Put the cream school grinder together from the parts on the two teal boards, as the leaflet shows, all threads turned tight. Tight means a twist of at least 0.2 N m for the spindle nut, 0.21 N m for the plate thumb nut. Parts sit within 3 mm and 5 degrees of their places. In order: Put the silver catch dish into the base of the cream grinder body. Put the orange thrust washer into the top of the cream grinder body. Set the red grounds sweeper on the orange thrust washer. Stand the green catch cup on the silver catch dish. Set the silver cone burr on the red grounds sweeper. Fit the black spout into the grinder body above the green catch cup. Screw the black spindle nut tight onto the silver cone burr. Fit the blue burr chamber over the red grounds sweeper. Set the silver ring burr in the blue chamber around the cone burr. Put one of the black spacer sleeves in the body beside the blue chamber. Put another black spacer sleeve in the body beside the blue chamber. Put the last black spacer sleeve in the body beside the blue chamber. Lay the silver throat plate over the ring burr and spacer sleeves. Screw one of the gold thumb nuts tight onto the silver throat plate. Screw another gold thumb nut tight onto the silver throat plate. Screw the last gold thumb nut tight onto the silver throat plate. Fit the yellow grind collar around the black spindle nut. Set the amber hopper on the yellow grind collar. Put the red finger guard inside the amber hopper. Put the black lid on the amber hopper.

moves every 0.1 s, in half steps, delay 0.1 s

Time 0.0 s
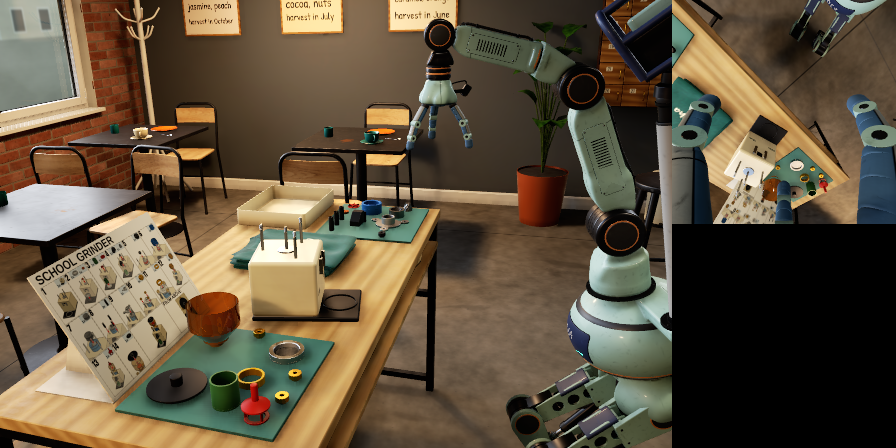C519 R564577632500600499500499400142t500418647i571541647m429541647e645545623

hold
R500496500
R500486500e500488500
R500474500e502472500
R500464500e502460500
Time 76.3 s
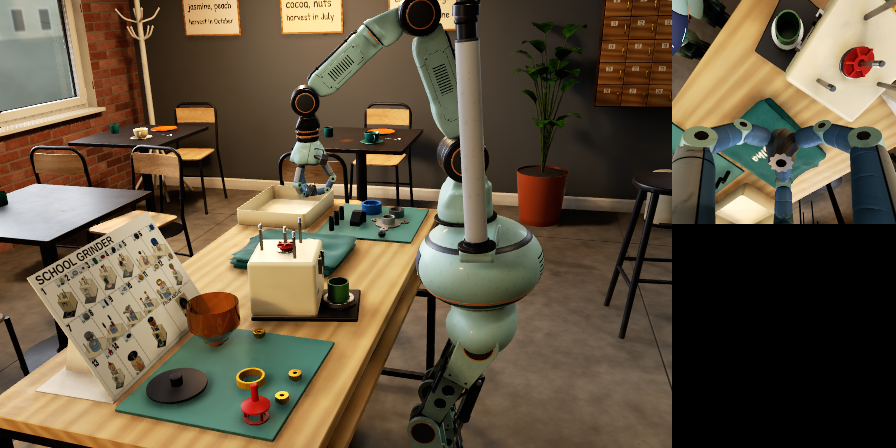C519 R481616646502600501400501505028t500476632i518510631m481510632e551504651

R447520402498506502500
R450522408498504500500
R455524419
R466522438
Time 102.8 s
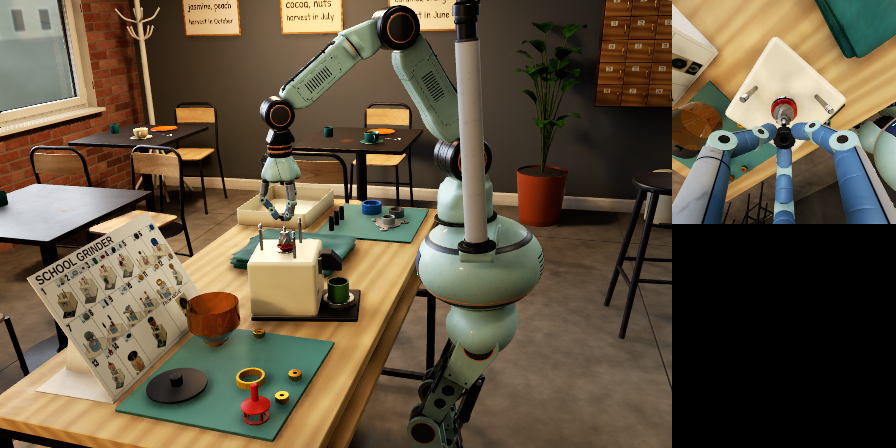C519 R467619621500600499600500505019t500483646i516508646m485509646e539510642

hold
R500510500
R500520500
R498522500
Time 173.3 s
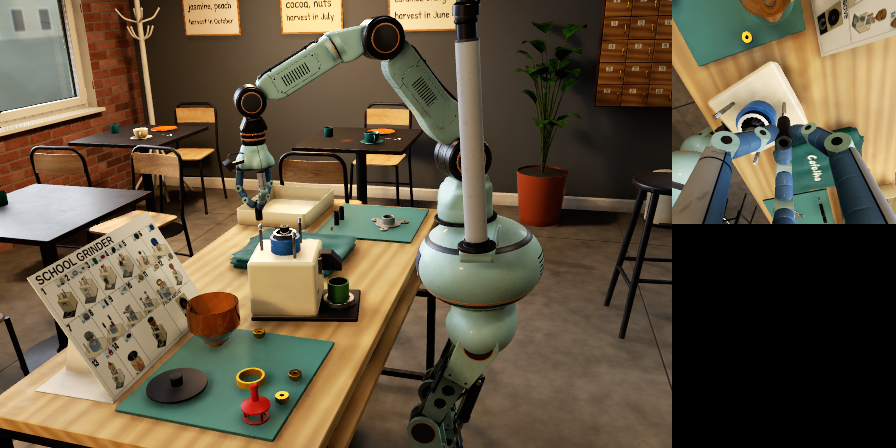C519 R452613622500600498457502590011t500485646i512507646m489506646e530515642

R500524500
R500528500
R500540500
R500548500
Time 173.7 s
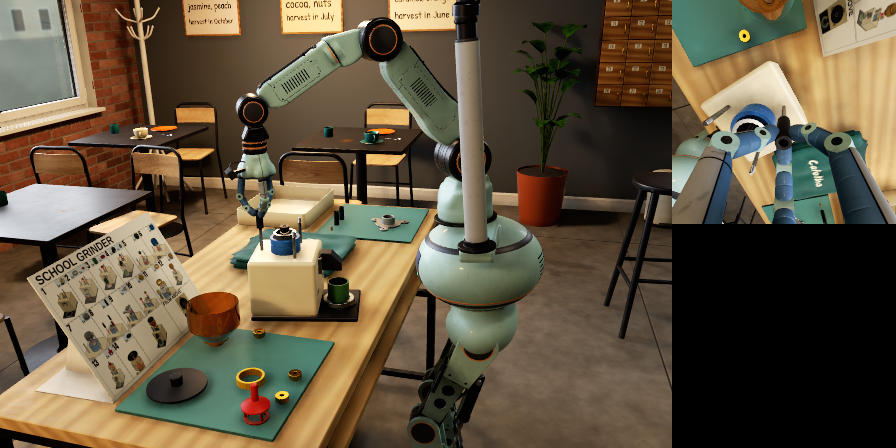C519 R452619622500600498457502590011t500485646i512507646m489506646e527517642

R500552500
R500550500
R500538500
R500526500
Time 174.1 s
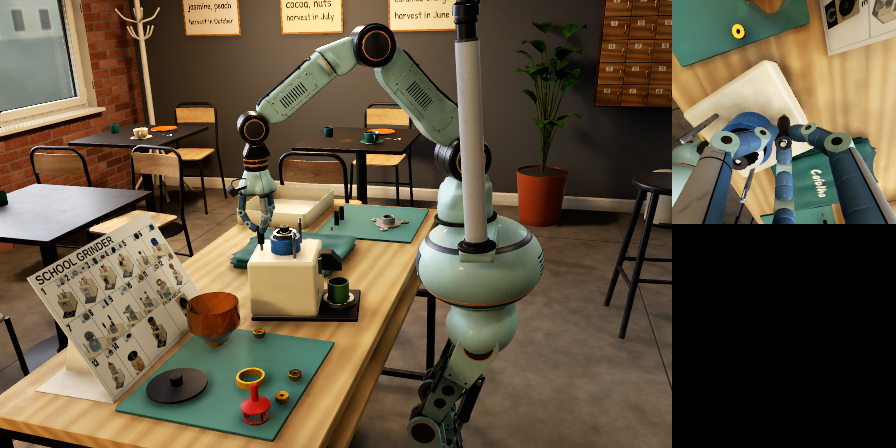C519 R452629622500600498457502590011t500485646i512507646m489506646e524520641

R500514500
hold
hold
Rt500511494i485491491m513492492
Rt500504499i495497498m505497498
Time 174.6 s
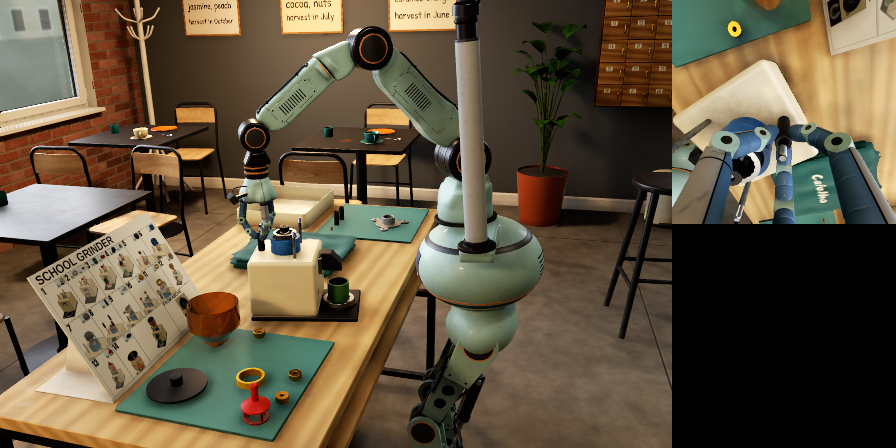C519 R452632622500600498457502590011t500485646i512507646m489506646e523521641

Rt500499500i501500500m499501500
Rt500497500i503502500m498502500
Rt500495500i504502500m496503500
Rt500494500i506503500m493504500
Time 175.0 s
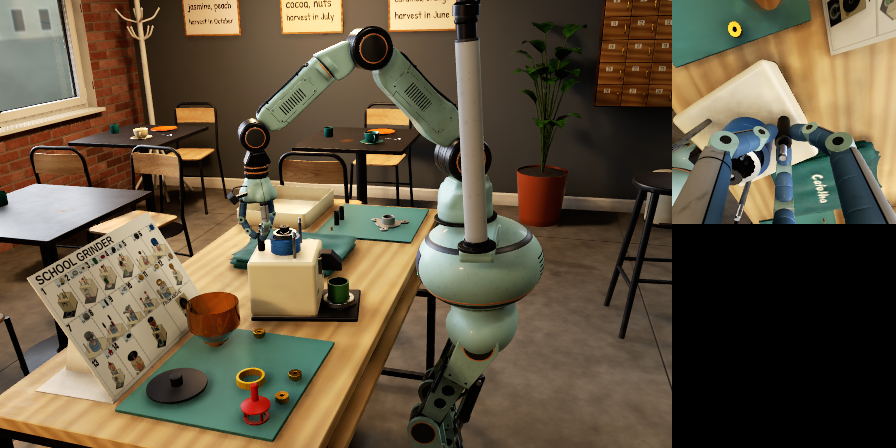C519 R452632622500600498457502590016t500483646i514508646m487507646e523521641

Rt500496500
Ri503502500m496502500
R500498500
R500484500
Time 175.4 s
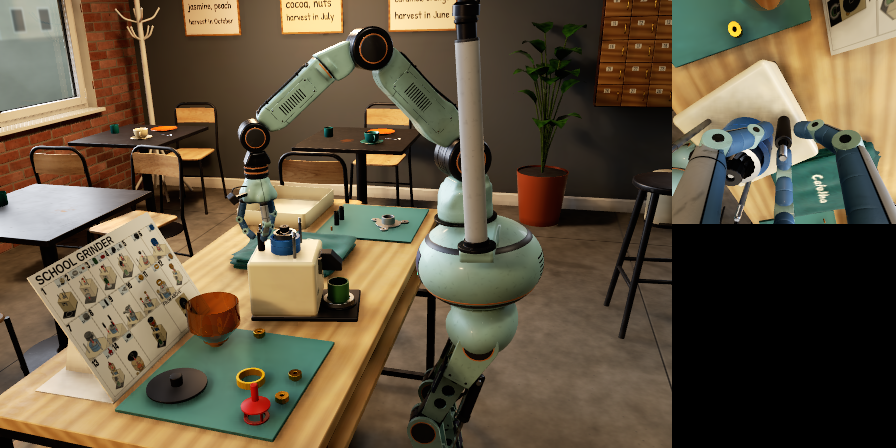C519 R452632622500600498457502590027t500478646i519511646m481511646e523521641

R500468500t500498500i502501500m498501500
R503454504
R506448513
R511448541
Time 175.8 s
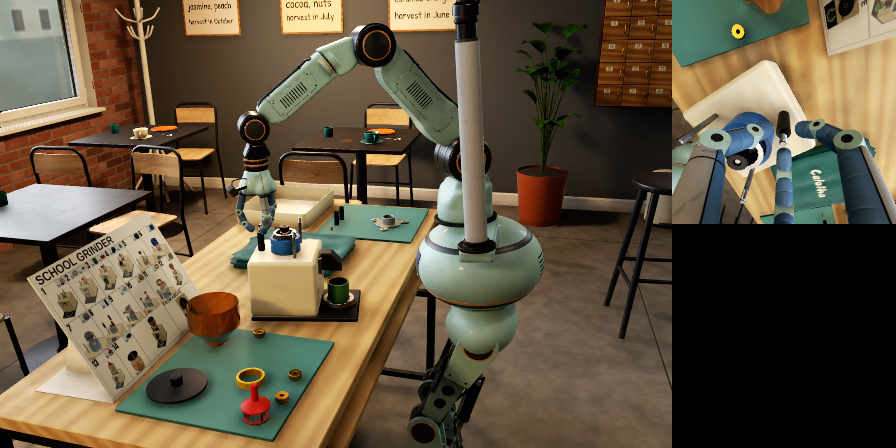C519 R452626623500600498457502590030t500477646i520512646m480512646e526519641

R519456568500502498500
R526472589
R529488599500502500500
R531502601502504500500
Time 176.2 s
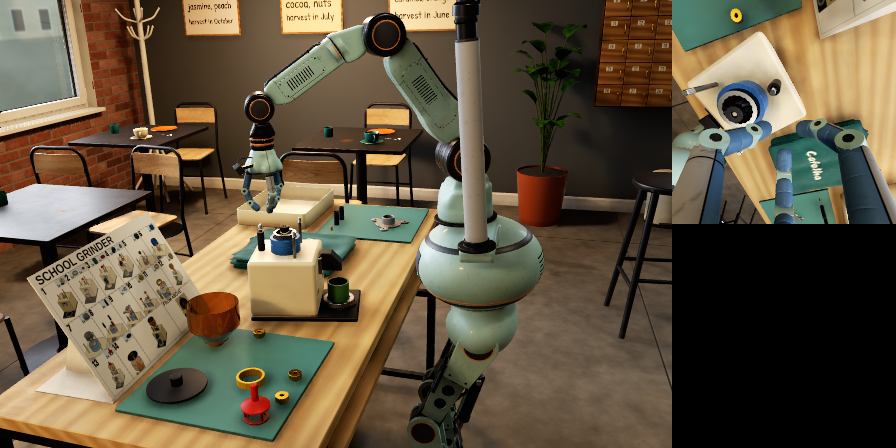C519 R456617636501600497458503591032t500476646i521512646m479512646e533513648

R531512601
R530518603502504500500
R530522603
R531526599502504500500
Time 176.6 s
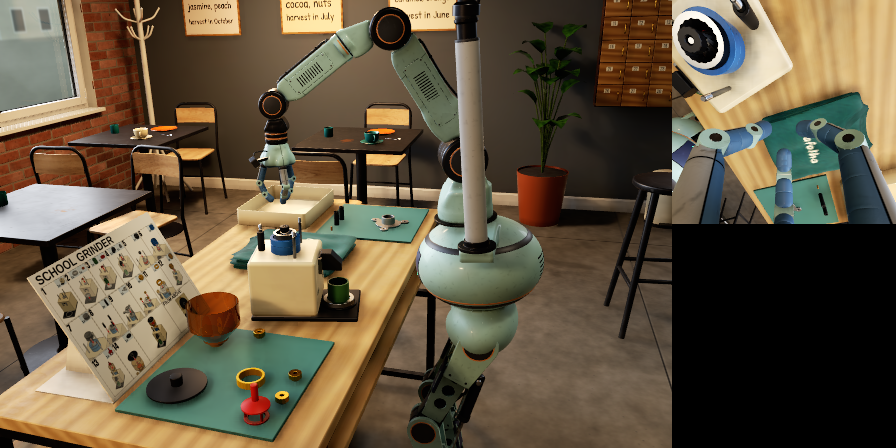C519 R464619661500600498461502592032t500476646i521512646m479512646e538510657

R531530597502504498500
R529532599502504498500
R529534599502504500500
R529534599502504500500
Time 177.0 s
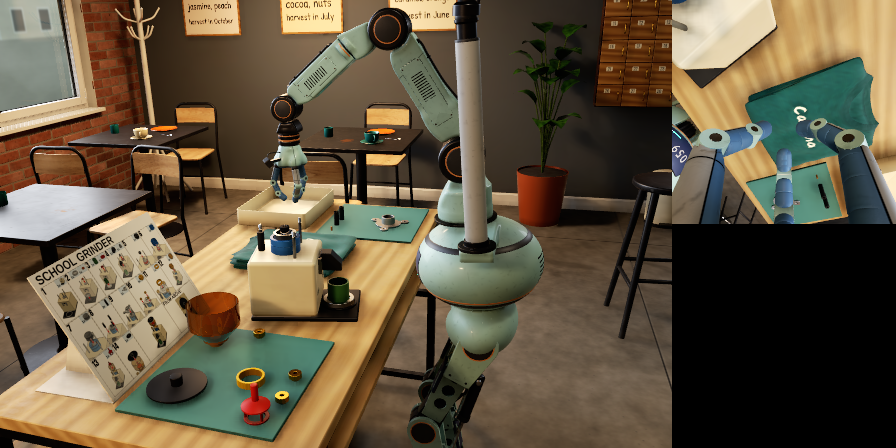C519 R470626683501600498464502593032t500476646i521512646m479512646e538511665

R531534599502504500500
R529534597502504500500
R529536595502504500500
R529536597502504500500
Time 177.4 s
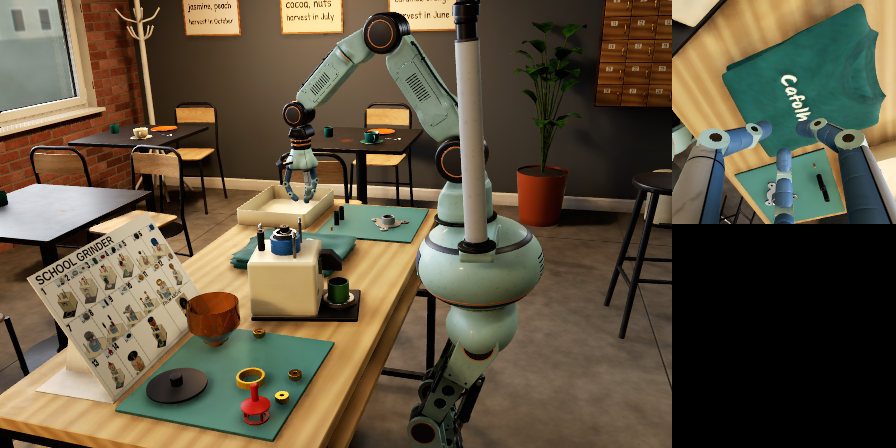C519 R477633705501600498467502594032t500476646i521512646m479512646e536515676

R529536597502504500500
R529536599502504500500
R529534597502504500500
R529534597502504500500
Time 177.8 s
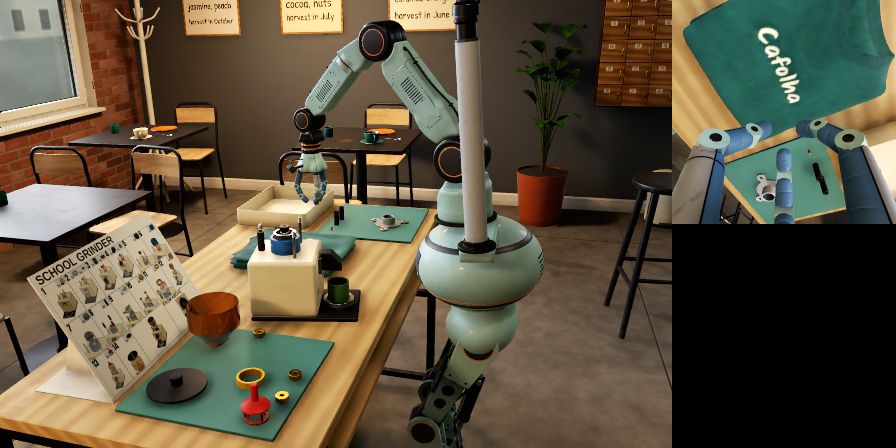C519 R483640724501600498469502595032t500476646i521512646m479512646e534520685

R529534597502504500500
R529536597502504500500
R529536597502504500500
R529536597
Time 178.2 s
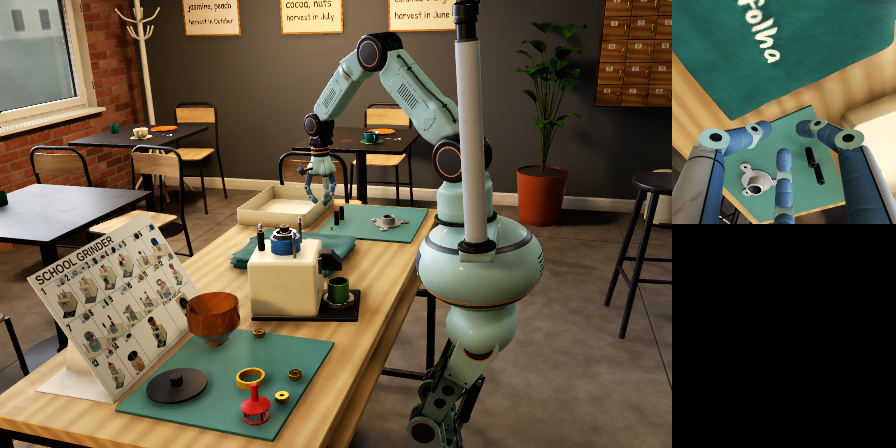C519 R490649748501600498472502596032t500476646i521512646m479512646e534531701

R529534597502502500500
R528532591
R525530581
R518524562
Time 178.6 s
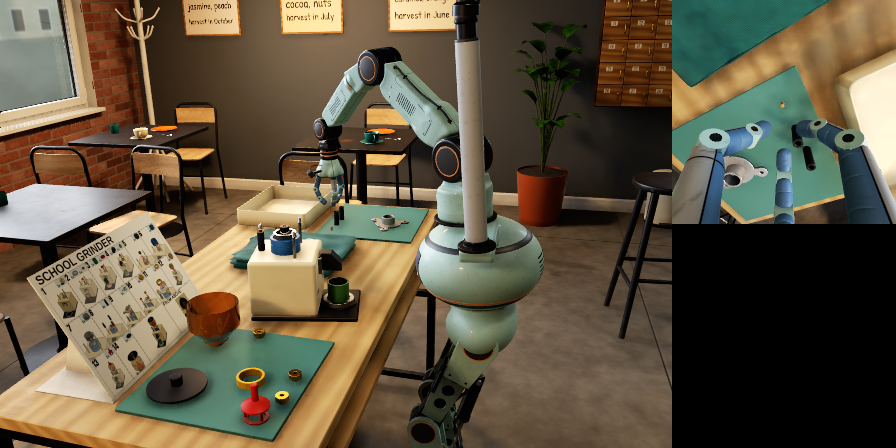C519 R496657769501600498474502596032t500476646i521512646m479512646e535542713

R511516541
R507508519
hold
hold
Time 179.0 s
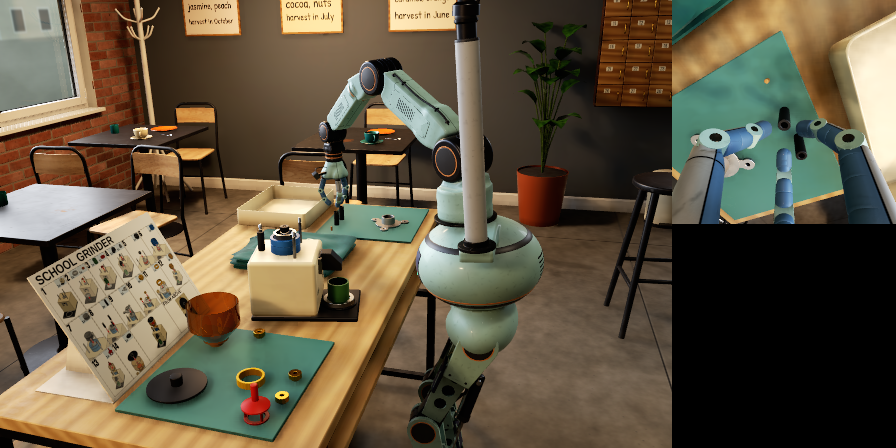C519 R499660776501600499474501596032t500476646i521512646m479512646e536546717

hold
R500510500
R500522500
R500536500
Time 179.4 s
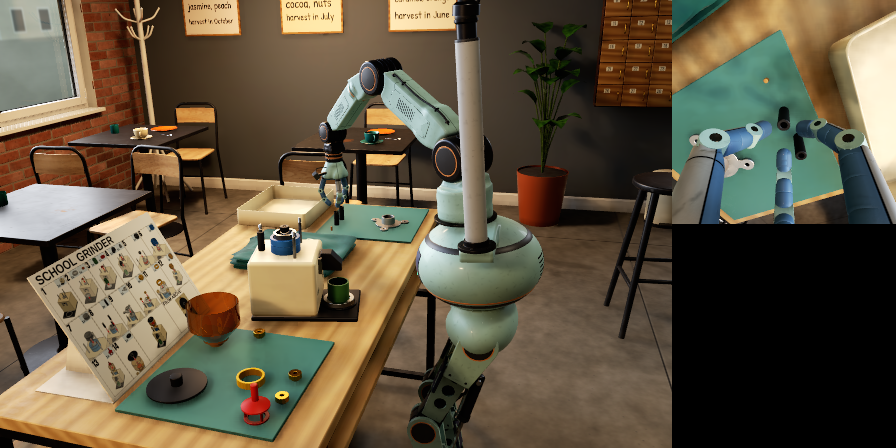C519 R499661776501600499474501596032t500476646i521512646m479512646e535547717

R500542500
R500534500
R500522498
R500512500
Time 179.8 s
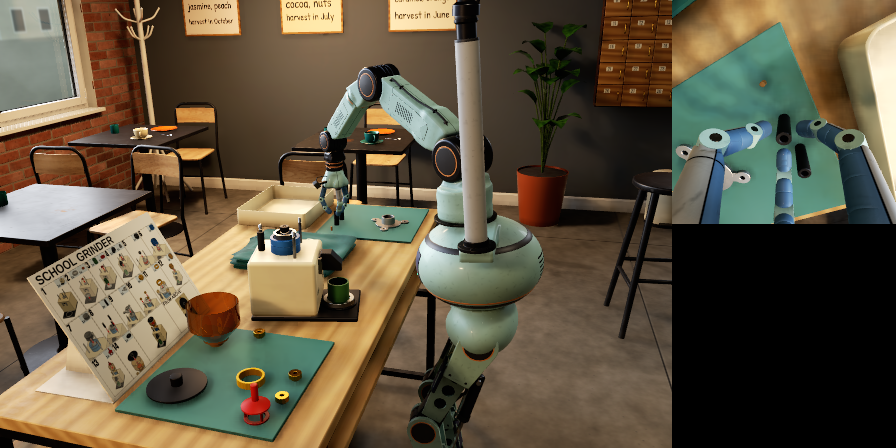C519 R499669776501600499474501596032t500476646i521512646m479512646e534551719

R500504500
hold
Rt500504500i496498500m504498500
hold
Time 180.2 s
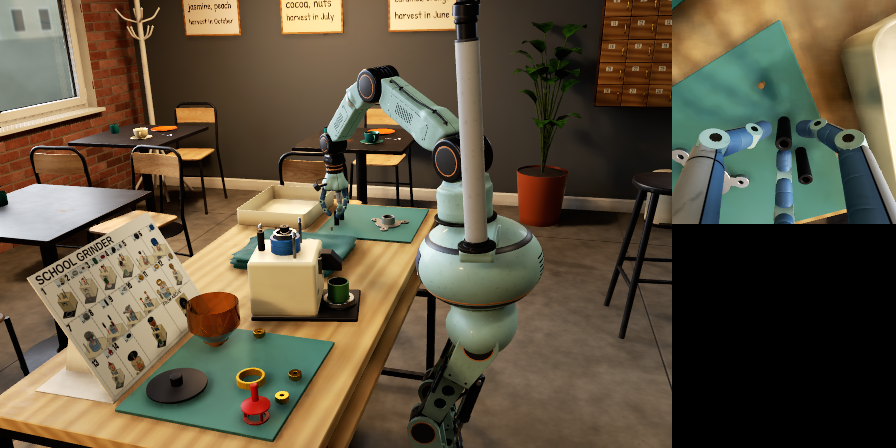C519 R499670776501600499474501596030t500477646i520512646m480512646e534551719

Ri496498500m504498500
Rt500504500i496498500m504497500
Ri496498500m504497500
Rt500504500i496498500m504497500
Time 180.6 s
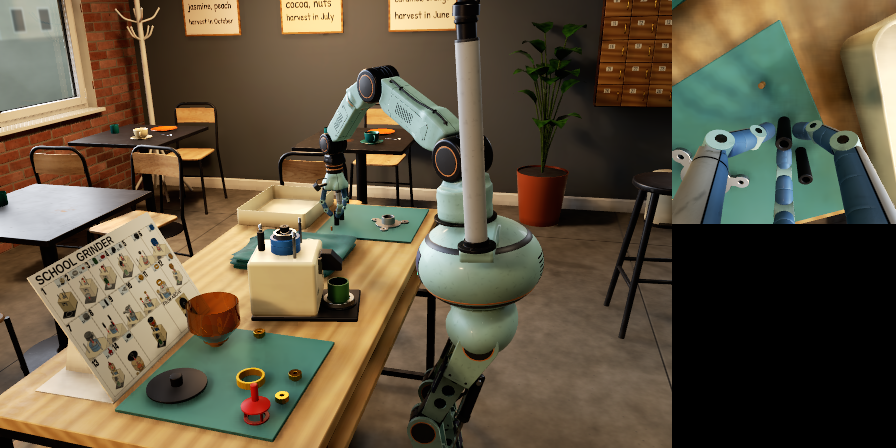C519 R499670776501600499474501596021t500481646i516509647m484509647e534551719

Rt500504501i496497500m505498500
Rt500504501i496497500m505498500
Rt500499500i499499499m501499499
Rt500505497i491495495m508495495
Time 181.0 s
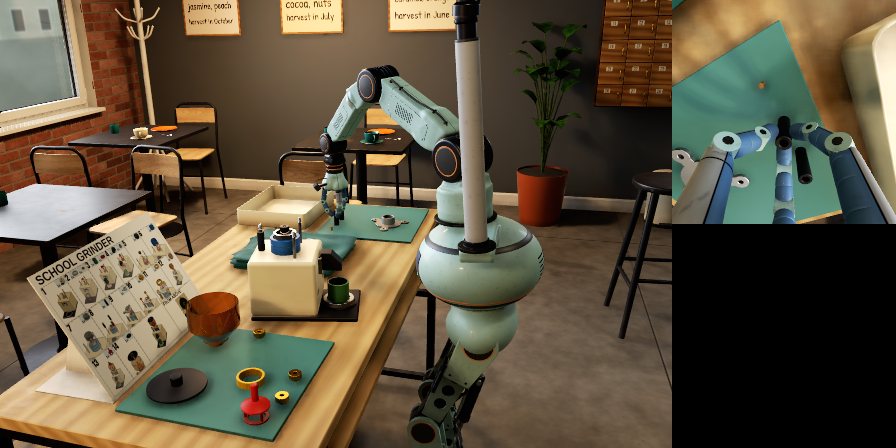C519 R499670776501600499474501596014t500484647i514507647m487507647e534551719

Rt500512493i484491490m515491490
Rt500516491i480489487m520489487
Ri481490488
hold
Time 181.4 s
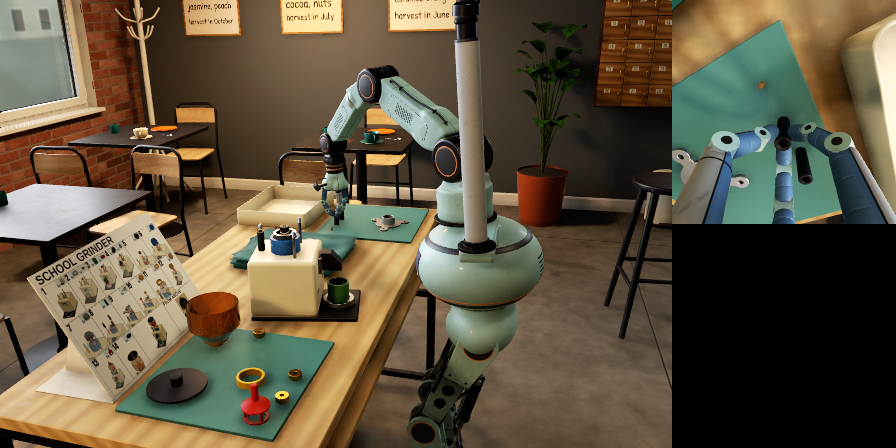C519 R499670776501600499474501596011t500485646i512506646m489507646e534551719

Rt500514493
hold
Rm518488488
R500498500
R500484500
R500468500
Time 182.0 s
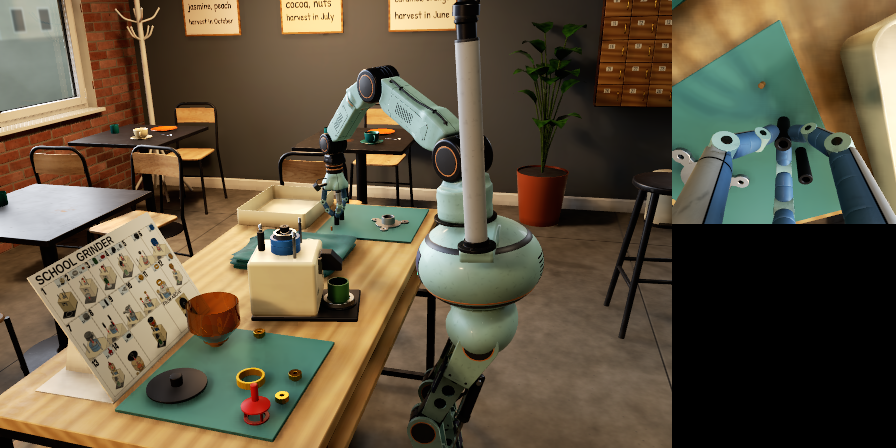C519 R499669776501600499474501596011t500485646i511507646m488506646e534551719

R499452494
R500440484
R501430462
R500426439
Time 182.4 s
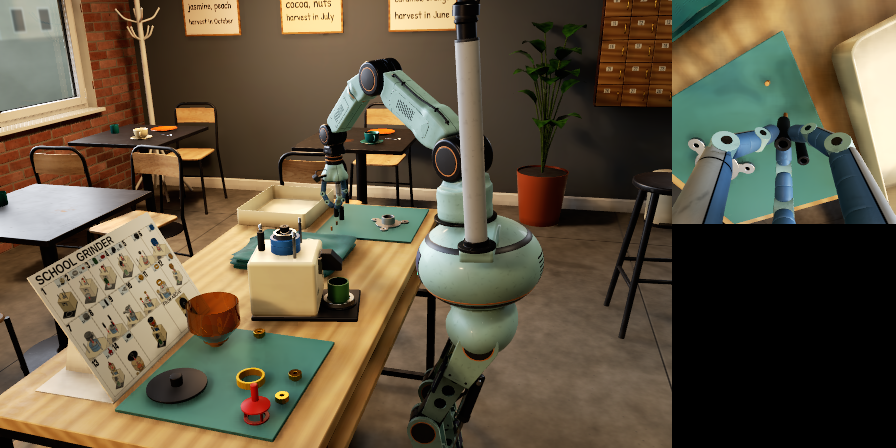C519 R499660775501600499474501596011t500485646i511507646m488506646e536545716

R500432419
R500442411500498500500
R499448403
R501454401498496500500
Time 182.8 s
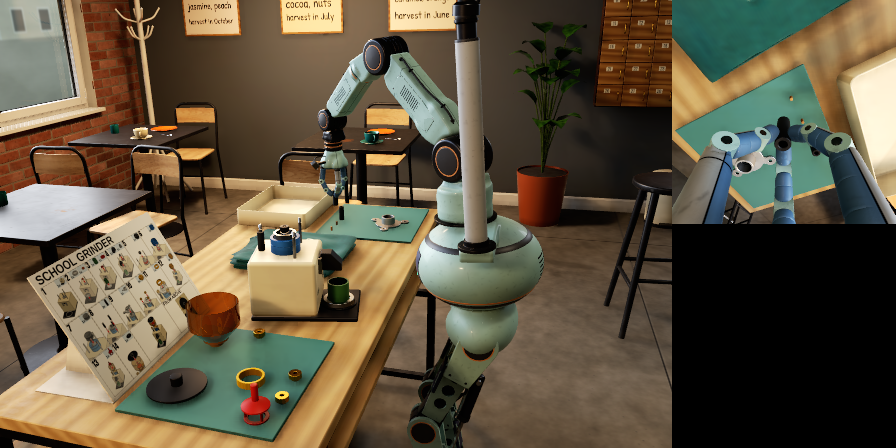C519 R499644756500600500473500596011t500485646i511507646m488506646e540524699

R501458399498496498500
R501462399498496498500
R498464395
R501466397498496500500
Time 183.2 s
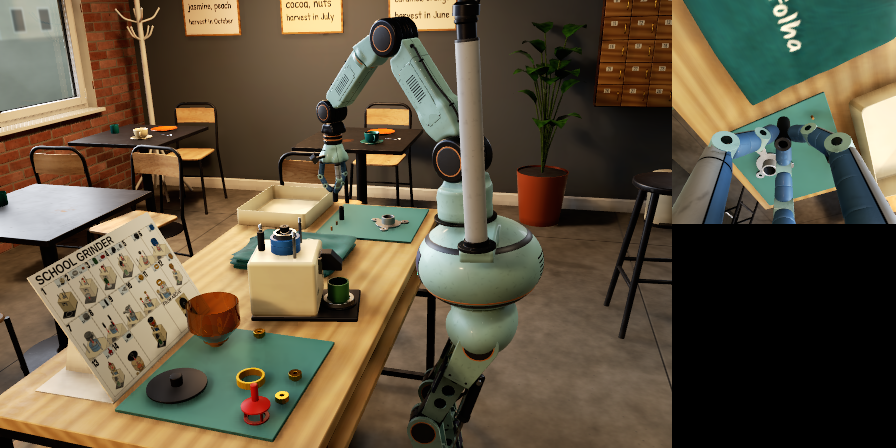C519 R499635736501600500470500595011t500485646i511507646m488506646e543516687

R501466397
R501466397498496498500
R497466398
R496468396498496500500
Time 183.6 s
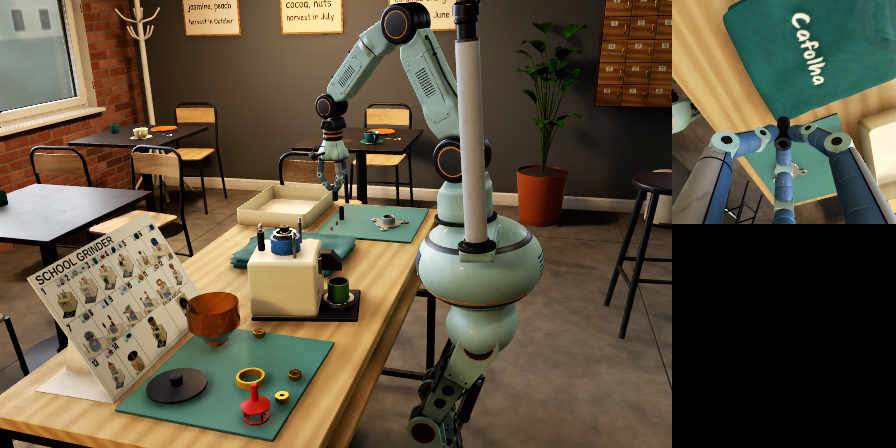C519 R499627711501600500467500594011t500485646i511507646m488506646e552506670

R494470396498496500500
R492470396
R488472395498496500500
R484474395498496500500
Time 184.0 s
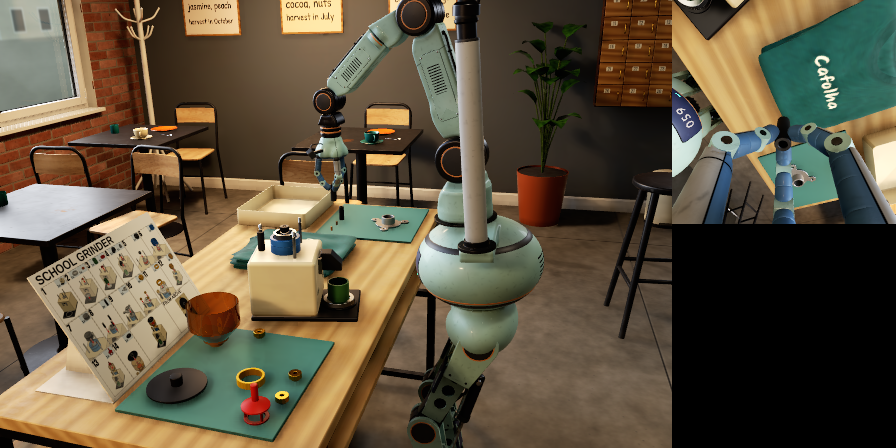C519 R497620688501600500465500594011t500485646i511507646m488506646e560502659

R482478395498496498500
R478480394
R474480394498496500500
R472482395
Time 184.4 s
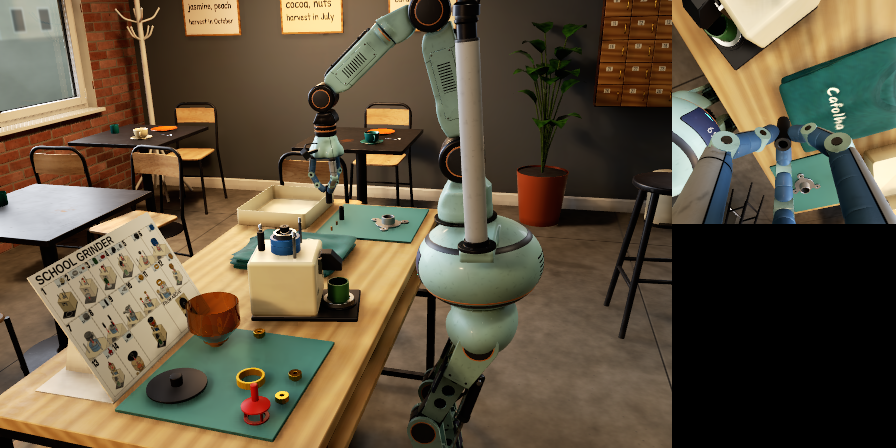C519 R494616668501600500463500593011t500485646i511507646m488506646e562501655

R470484393498496500500
R466488394498496500500
R464490396498496500500
R462492396
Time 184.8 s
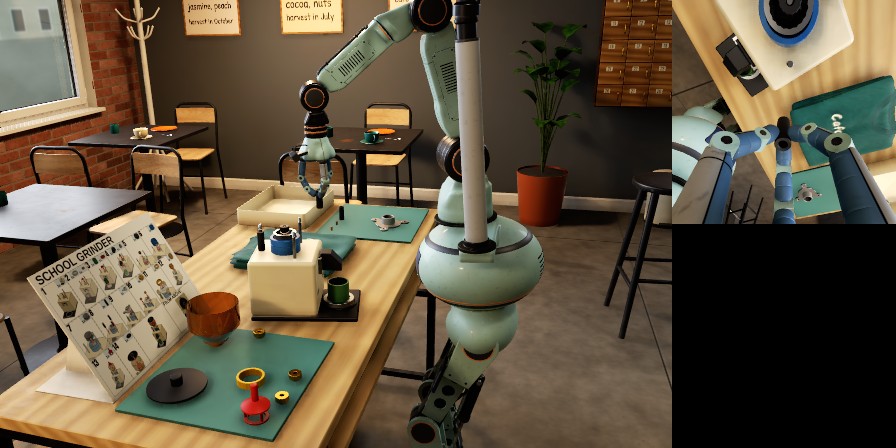C519 R488612645501600501460500592011t500485646i511507646m488506646e560501651

R460492396498498500500
R460494398
R463494404498498500500
R466494414
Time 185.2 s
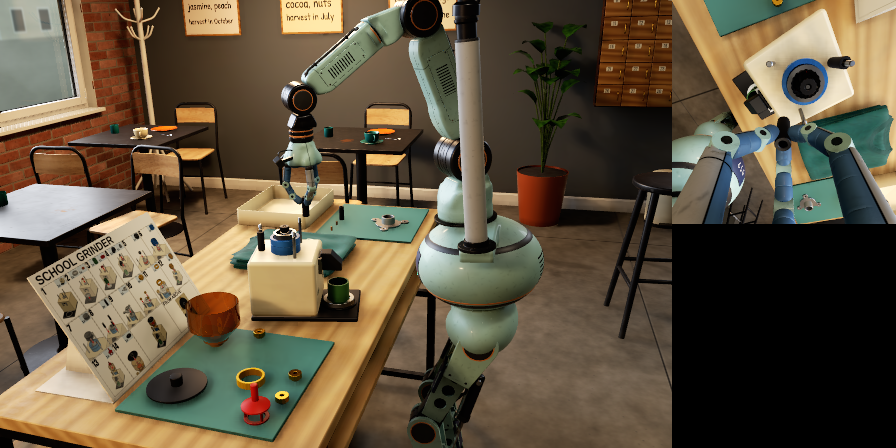C519 R480610622501600501458500591011t500485646i511507646m488506646e551504645

R473496433
R482498456
R493500479
R497500494498500500500t500515492i483490489m518488488
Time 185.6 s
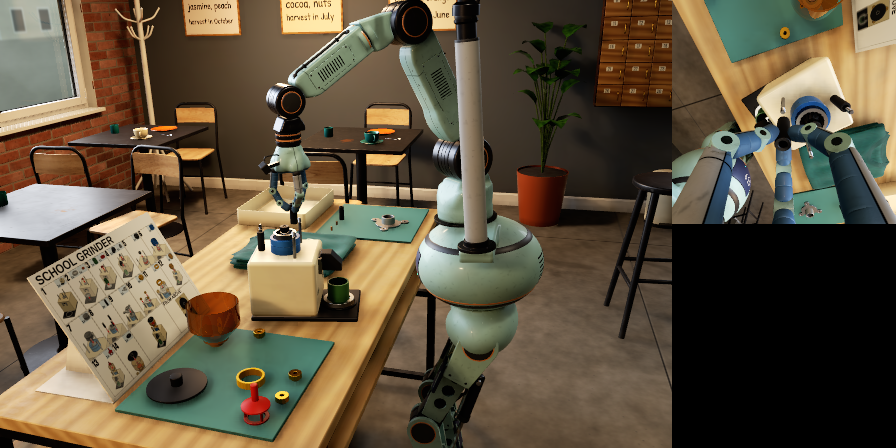C519 R474609606501600501458500591011t500485646i511507646m488506646e544507639

hold
hold
R500512502498500500500
R501522504498500498500
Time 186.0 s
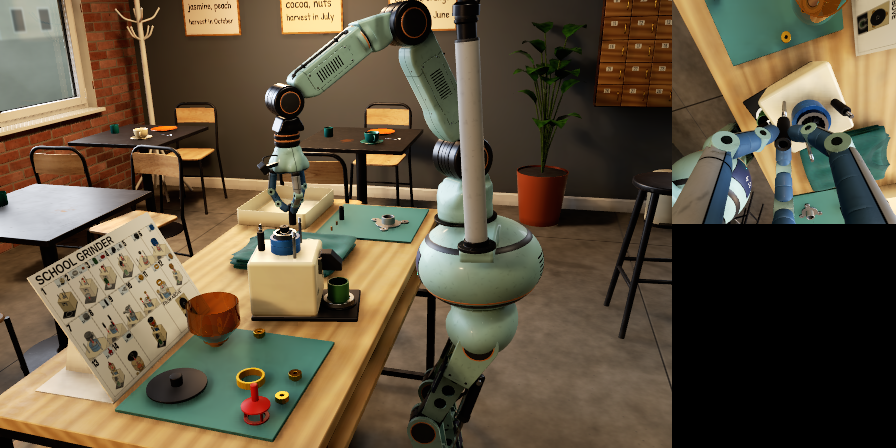C519 R474610606501600500458501591011t500486646i512507646m488506646e544508639

R498524502
R498522500
R500524500
R500528500
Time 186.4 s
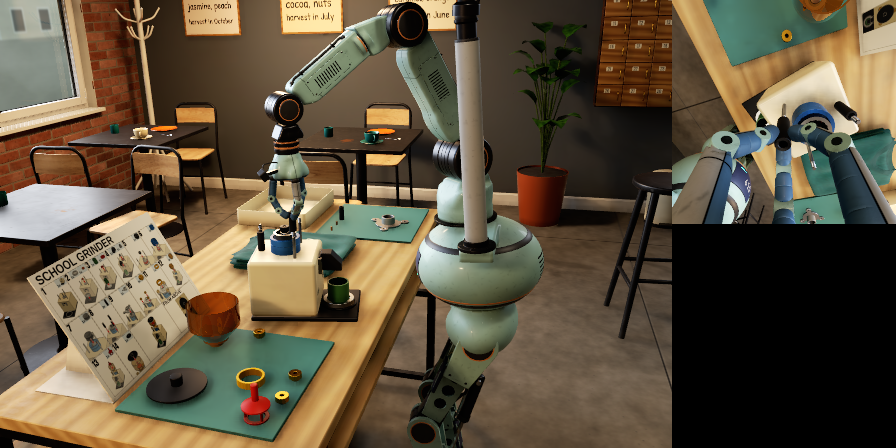C519 R474615607502600499458502591011t500486646i512507646m488506646e542509638

R500538500
R500548500
R500552500
R500548500
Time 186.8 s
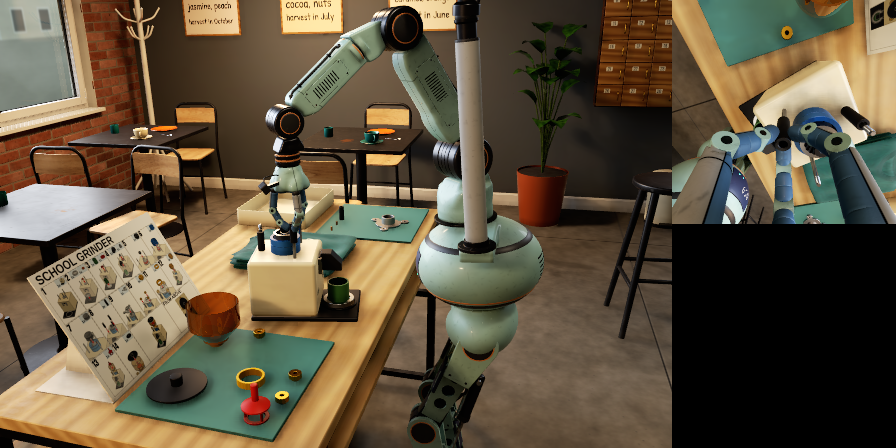C519 R474623607502600499458502591011t500486646i512507646m488506646e538511637

R500540500
R500528500
hold
hold
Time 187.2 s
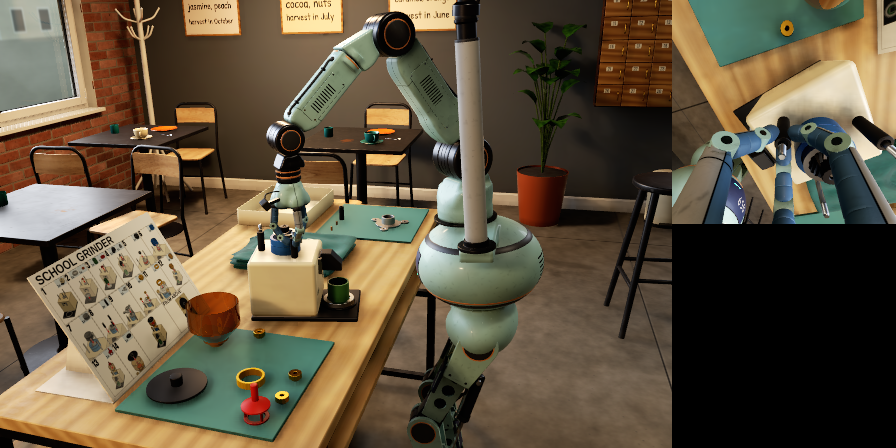C519 R474632607502600499458502591011t500486646i512507646m488506646e534513635

R502500500
hold
R500500500
hold
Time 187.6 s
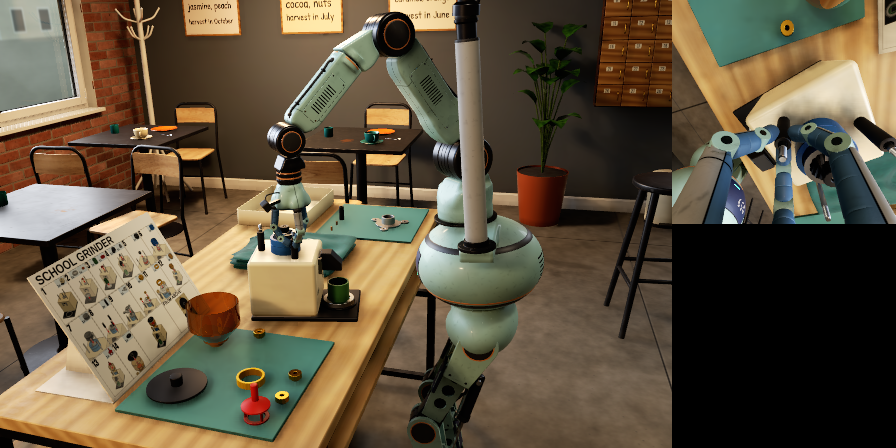C519 R474632607502600499458502591011t500486646i511507646m488506646e534513635

Rt500508496i491495495m509493495
Rt500500501i499500500m501500500
Rt500498500i502501500m498501500
Rt500496500i503502500m497502500
Rt500495500i505503500m494503500
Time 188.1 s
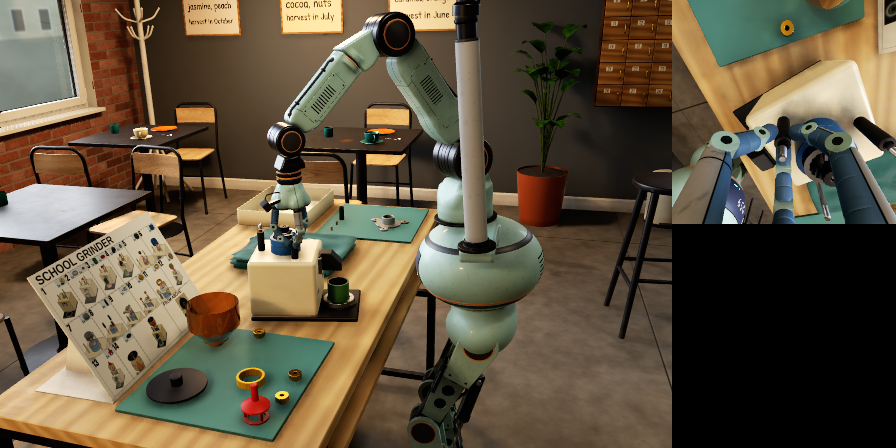C519 R474632607502600499458502591015t500483646i513508646m487507646e534513635

Rt500494500i506503500m494504500
Rt500497500m496503500
Rt500499500i502501500
R500492500
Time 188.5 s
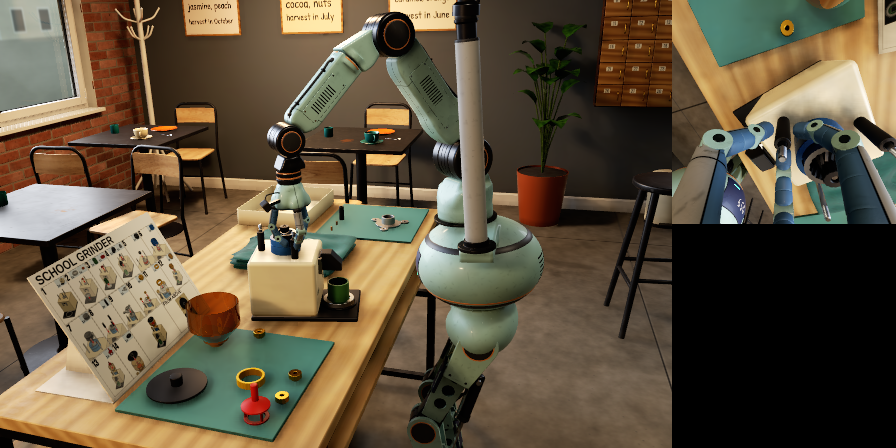C519 R474632607502600499458502591027t500478646i519510646m481511646e534513635

R500478500
R500462502t500498500i502501500m498501500
R501450506
R504448528
